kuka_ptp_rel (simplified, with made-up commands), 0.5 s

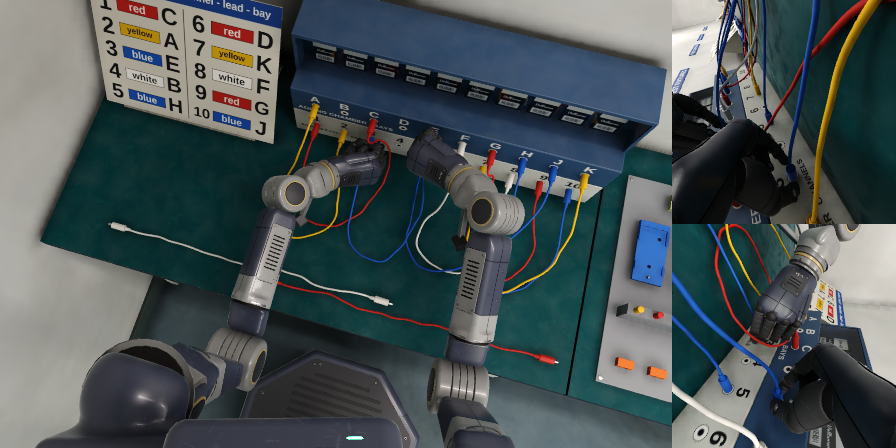R joints -8 30 2 82 39 -63 -106, 632 -37 131, 79 5 -61, -4 100 4, 0, tips 16 36 124, 16 57 126, 7 45 63, -10 43 56, -22 41 51. L joints -15 18 15 79 46 -48 -133, 626 79 52, 89 3 -45, 0 100 5, 13, tips 15 -27 124, 15 -67 125, 6 -44 74, -10 -40 66, -21 -39 60. Torso joints 583. Base. Camera 149 -10 1148, 27 9 -96, 29 -96 -1

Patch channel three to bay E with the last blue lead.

R: PTP_REL {A1 -0.05, A2 -0.66, A3 -0.06, A4 0.95, A5 -0.11, A6 -0.14, A7 0.27}
R: GRIP(0.0)
R: SET_thumb({thumb_x 1.2, thumb_y -0.2, thumb_z 0.1})
R: SET_index({index_x 0.2, index_y -1.8, index_z -0.9})
L: PTP_REL {A1 -0.01, A2 -0.06, A3 0.00, A4 0.11, A5 0.00, A6 -0.01, A7 0.03}
L: GRIP(13.2)
L: SET_little({little_x 1.0, little_y -0.1, little_z -0.1})
